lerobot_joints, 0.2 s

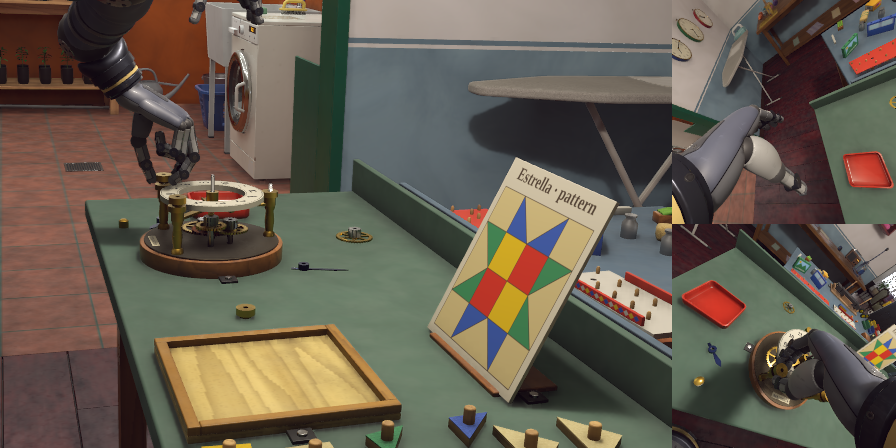R joints 98 59 -121 138 38 -81 109, 420 -236 906, -1 0 -100, 94 -34 -1, 15, tips 16 32 124, 23 63 125, 6 61 125, -10 40 62, -21 40 55. L joints 85 6 -61 77 43 -98 57, 630 -25 1110, 0 0 -100, -100 0 0, 96, tips 15 12 123, 21 -106 124, 4 -106 125, -13 -107 122, -28 -104 102. Torso joints 693. Base. Camera -136 -1465 1230, 55 79 -28, 83 -56 5
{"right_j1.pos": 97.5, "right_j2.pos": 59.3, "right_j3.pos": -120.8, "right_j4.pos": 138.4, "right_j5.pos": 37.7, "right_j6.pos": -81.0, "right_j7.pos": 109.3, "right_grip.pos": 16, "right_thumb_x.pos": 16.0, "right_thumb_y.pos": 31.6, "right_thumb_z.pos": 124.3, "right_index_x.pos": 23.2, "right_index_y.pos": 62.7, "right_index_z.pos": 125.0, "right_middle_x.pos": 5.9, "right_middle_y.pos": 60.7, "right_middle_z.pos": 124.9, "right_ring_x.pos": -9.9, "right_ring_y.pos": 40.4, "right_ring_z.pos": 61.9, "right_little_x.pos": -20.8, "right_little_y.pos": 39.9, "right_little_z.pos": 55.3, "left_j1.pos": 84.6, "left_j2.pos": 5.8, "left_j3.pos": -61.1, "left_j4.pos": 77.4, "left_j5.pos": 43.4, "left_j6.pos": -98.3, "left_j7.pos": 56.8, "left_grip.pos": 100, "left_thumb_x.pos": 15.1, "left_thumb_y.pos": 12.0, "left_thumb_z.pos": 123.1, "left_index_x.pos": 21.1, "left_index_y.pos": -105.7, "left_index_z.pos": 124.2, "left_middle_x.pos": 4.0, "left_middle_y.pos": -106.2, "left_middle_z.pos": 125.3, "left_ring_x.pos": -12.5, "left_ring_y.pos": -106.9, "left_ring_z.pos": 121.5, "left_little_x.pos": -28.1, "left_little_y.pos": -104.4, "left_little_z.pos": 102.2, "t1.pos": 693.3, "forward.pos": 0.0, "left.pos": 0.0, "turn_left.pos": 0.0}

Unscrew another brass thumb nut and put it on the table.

{"right_j1.pos": 101.7, "right_j2.pos": 69.6, "right_j3.pos": -125.6, "right_j4.pos": 137.6, "right_j5.pos": 35.3, "right_j6.pos": -58.2, "right_j7.pos": 80.1, "right_grip.pos": 0, "right_thumb_x.pos": 16.5, "right_thumb_y.pos": 49.4, "right_thumb_z.pos": 118.7, "right_index_x.pos": 22.3, "right_index_y.pos": 56.2, "right_index_z.pos": 123.2, "right_middle_x.pos": 5.8, "right_middle_y.pos": 53.8, "right_middle_z.pos": 122.2, "right_ring_x.pos": -9.9, "right_ring_y.pos": 40.4, "right_ring_z.pos": 58.9, "right_little_x.pos": -20.5, "right_little_y.pos": 39.9, "right_little_z.pos": 54.1, "left_j1.pos": 84.3, "left_j2.pos": 5.9, "left_j3.pos": -61.2, "left_j4.pos": 77.4, "left_j5.pos": 43.3, "left_j6.pos": -98.1, "left_j7.pos": 56.8, "left_grip.pos": 100, "left_thumb_x.pos": 15.1, "left_thumb_y.pos": 12.0, "left_thumb_z.pos": 123.1, "left_index_x.pos": 21.1, "left_index_y.pos": -105.7, "left_index_z.pos": 124.2, "left_middle_x.pos": 4.0, "left_middle_y.pos": -106.2, "left_middle_z.pos": 125.3, "left_ring_x.pos": -12.5, "left_ring_y.pos": -106.9, "left_ring_z.pos": 121.5, "left_little_x.pos": -28.1, "left_little_y.pos": -104.4, "left_little_z.pos": 102.2, "t1.pos": 695.1, "forward.pos": 0.2, "left.pos": 0.0, "turn_left.pos": 0.0}
